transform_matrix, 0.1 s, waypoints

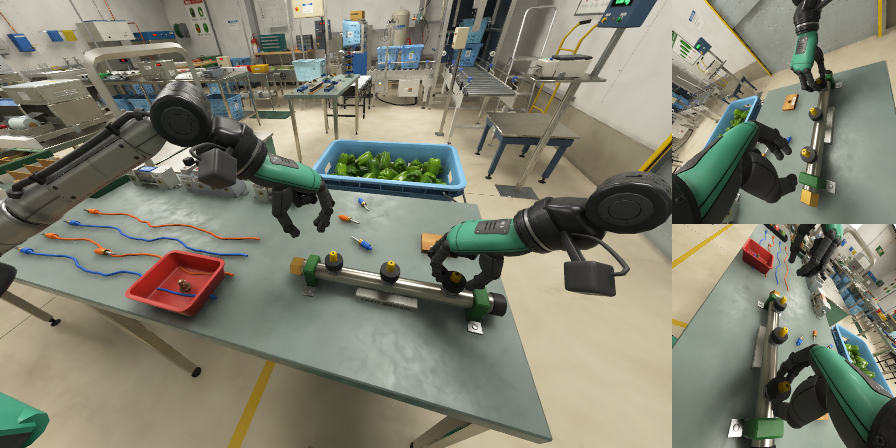R 455 -102 85, 0 -1 -100, 38 92 -1, 29, tips 13 25 124, 24 69 125, 6 69 124, -10 42 56, -22 42 51. L 446 158 171, 0 0 -100, -63 77 0, 28, tips 15 -25 124, 24 -68 125, 6 -68 125, -10 -40 66, -21 -39 60. Base. Head 15 29. Camera 182 23 425, 72 23 -65, 25 -97 -6
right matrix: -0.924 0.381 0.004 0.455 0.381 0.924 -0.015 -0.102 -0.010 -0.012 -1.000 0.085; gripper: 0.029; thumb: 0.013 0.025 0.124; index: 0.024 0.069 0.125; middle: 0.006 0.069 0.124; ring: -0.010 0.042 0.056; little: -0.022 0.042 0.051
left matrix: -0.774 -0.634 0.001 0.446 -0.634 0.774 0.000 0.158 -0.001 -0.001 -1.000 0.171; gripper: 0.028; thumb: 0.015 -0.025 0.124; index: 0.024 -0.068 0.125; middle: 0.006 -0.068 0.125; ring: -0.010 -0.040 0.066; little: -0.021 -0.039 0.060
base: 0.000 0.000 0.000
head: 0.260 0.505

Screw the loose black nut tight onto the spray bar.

right matrix: -0.628 0.779 0.002 0.455 0.778 0.627 -0.022 -0.102 -0.018 -0.012 -1.000 0.083; gripper: 0.014; thumb: 0.017 0.045 0.118; index: 0.022 0.059 0.122; middle: 0.006 0.061 0.121; little: -0.021 0.042 0.051
left matrix: -0.774 -0.634 0.002 0.446 -0.634 0.774 0.000 0.158 -0.001 -0.001 -1.000 0.172
base: 0.000 0.000 0.001
head: 0.253 0.489
